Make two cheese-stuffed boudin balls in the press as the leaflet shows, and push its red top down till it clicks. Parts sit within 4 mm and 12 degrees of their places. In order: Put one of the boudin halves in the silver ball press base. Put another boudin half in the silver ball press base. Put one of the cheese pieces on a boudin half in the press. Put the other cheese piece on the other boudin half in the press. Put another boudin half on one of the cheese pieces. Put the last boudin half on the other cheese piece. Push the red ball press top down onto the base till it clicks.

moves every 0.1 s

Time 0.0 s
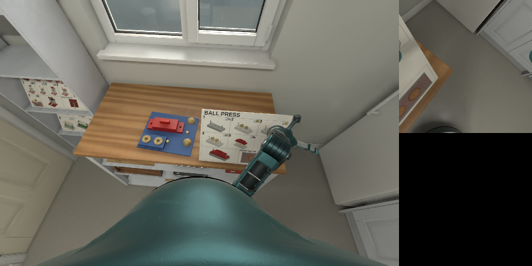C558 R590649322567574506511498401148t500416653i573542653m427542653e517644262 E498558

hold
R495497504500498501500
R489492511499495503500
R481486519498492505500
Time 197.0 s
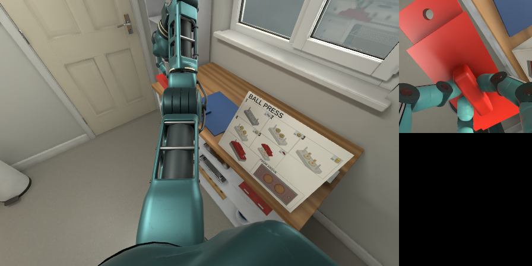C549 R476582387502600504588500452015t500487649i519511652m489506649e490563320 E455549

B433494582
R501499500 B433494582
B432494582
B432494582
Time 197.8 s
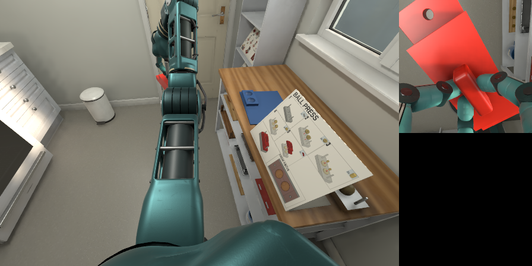C549 R475582387502600504588500452015t500487649i519511652m489506649e490564323 E455549

B439495573
B441495571
R501499500 B443495569
B446496564
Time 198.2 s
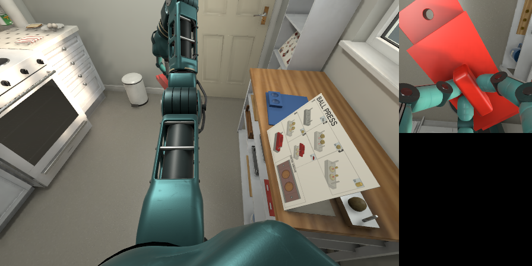C549 R475582387502600504588500452015t500487649i519511652m489506649e490564323 E455549

B449496559
B452497556
B454497552
B458497548
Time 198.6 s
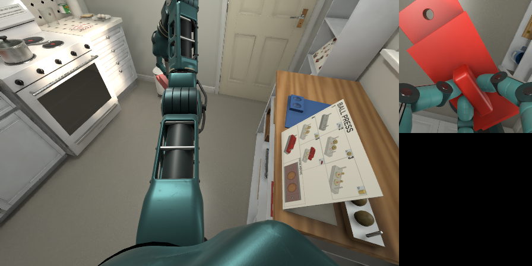C549 R476582387502600504588500452015t500487649i519511652m489506649e490564323 E455549

B462498543
R500499500 B466498536
R501500501 B469499533
B473499528
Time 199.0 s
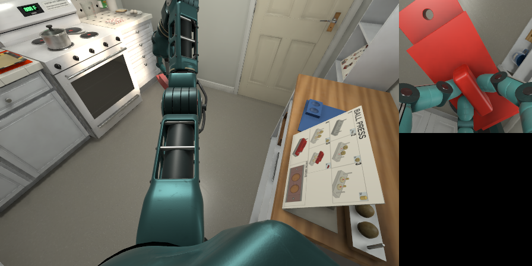C549 R476582387502600504588500452015t500487649i519511652m489506649e490564323 E455549

B477499523
R500499500 B482499518
R501499501 B486500513
B490500509
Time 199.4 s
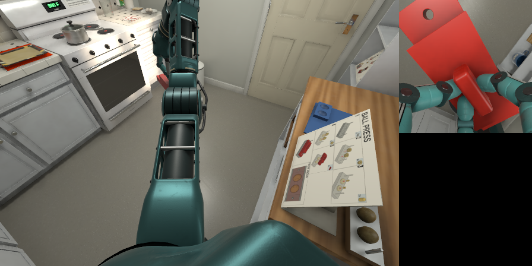C549 R476582387502600504588500452015t500487649i519511652m489506649e490563323 E455549

B495500506
B499500501
B500500495
B500500486
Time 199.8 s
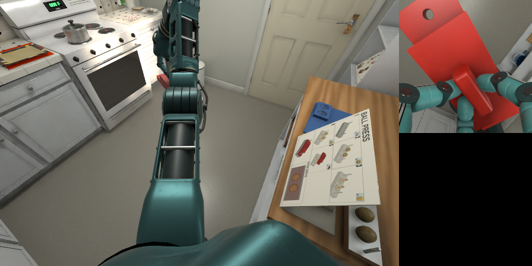C549 R476582387502600504588500452015t500487649i519511652m489506649e491563323 E455549

B500500476
B500500466
B500500457
R502499500 B500500449
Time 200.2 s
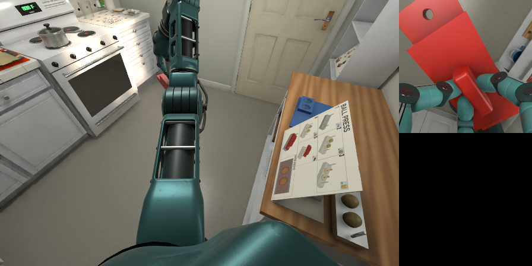C549 R476582387502600504588500452015t500487649i519511652m489506649e491563323 E455549

B500500442
B500500436
B499500431
R501498499 B499500426
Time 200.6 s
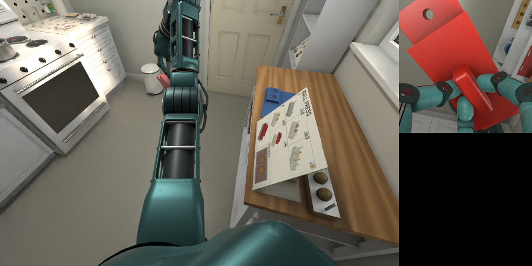C549 R477582387502600504588500452015t500487649i519511652m489506649e491563323 E455549

B500500422
R501498499500501500500 B500500420
B499500421
B499500421
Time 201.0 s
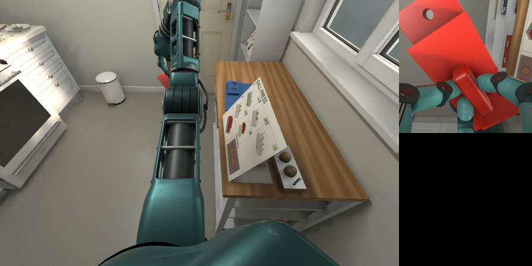C549 R477582387502600504587500451015t500487649i519511652m489506649e491563323 E455549

B499500422
B499500424
B500499427
R499499499 B500499433
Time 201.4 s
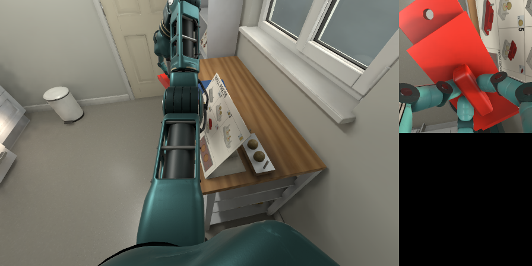C549 R477582387502600504587500451015t500487649i519511652m489506649e491563323 E455549

B499499439
B499499446
B500499453
B500499461
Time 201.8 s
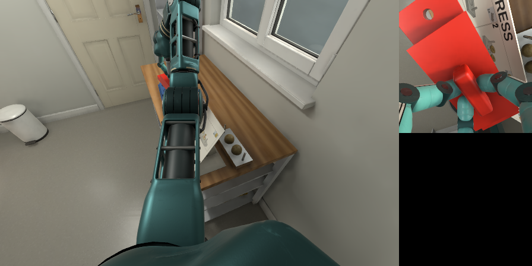C549 R477582387502600504587500451015t500487649i520511652m489506649e491563323 E455549

R498499500 B499499470
B499499479
B500499488
R499498498500499500500
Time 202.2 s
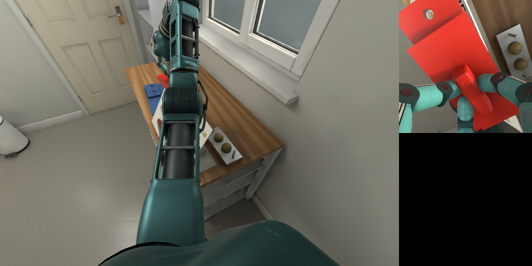C549 R476582387502600504587500451015t500487649i520511652m489506649e490563323 E455549

hold
hold
hold
hold
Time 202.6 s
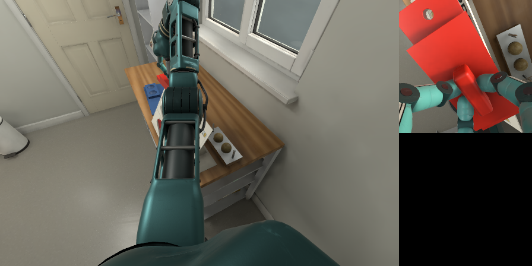C549 R476582387502600504588500452015t500487649i520511652m489506649e491563323 E455549

R512498499499500500500 B500500500
R526497498499501501500
R540499497498501501500
R549503496497501501500
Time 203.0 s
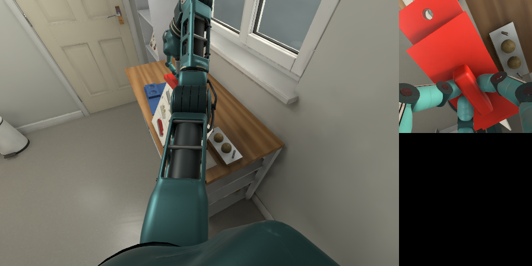C549 R486582387501600502587500451015t500487649i520511652m489506649e497562323 E455549

R552511496498502501500
R548520496499502501500
R542530495499502501500
R536536495500503500500
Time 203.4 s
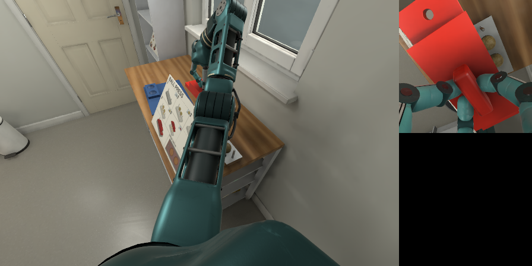C549 R507591385499600499586501449015t500487649i520511652m489506649e510567321 E455549

R530542493500503499500
R525545491500502498500
R521547488500502497500
R519547485500502496500
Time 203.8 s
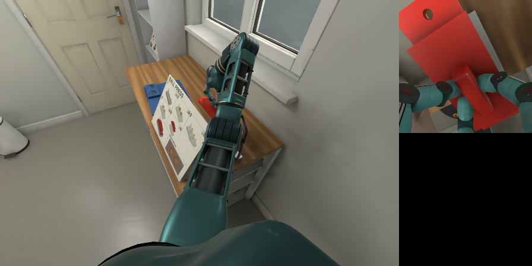C549 R518608382501600500584499446015t500487649i520511652m489506649e516586317 E455549

R516546484499501496500
R513544485499500496500
R508535489499500496500
R503525494
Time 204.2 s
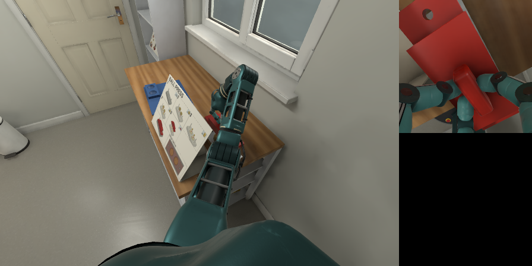C549 R525630375507600499583493445015t500487649i520511652m489506649e516602311 E455549

R500512498
hold
hold
R501502500499501499500
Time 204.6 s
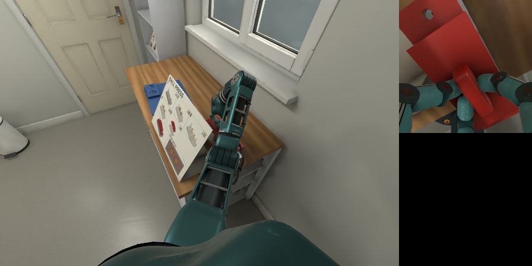C549 R525633375508600498583492445015t500487649i520511652m489506649e516604310 E455549

R501507500
R500508500500501499500
R500508499
R500507500
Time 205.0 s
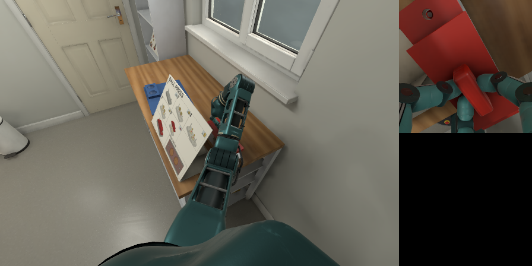C549 R526637375509600497582491444015t500487649i520511652m489506649e515605309 E455549

R500506500
R500503499
hold
hold
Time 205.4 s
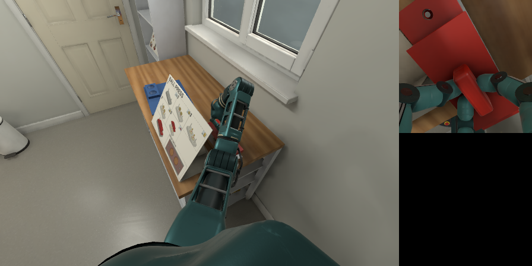C549 R526639375509600498582491444015t500487649i520511652m489506649e515606308 E455549

hold
R500506500
R500515500
R499519499
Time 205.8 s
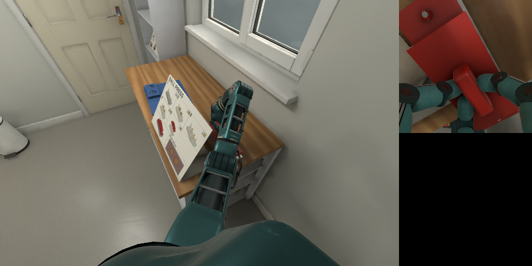C549 R526644375509600498582491444015t500487649i520511652m489506649e515608308 E455549

R499519500
R500518500
R500515499
R500512499
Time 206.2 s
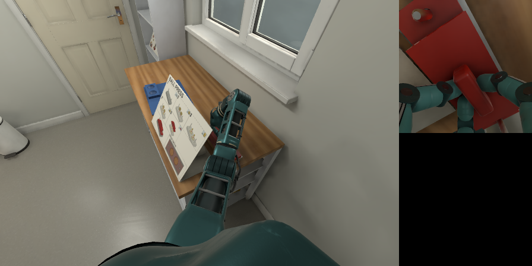C549 R526650375509600498582491444015t500488649i520511652m490506649e515611306 E455549

R500512499
R500516499
R500519500
hold
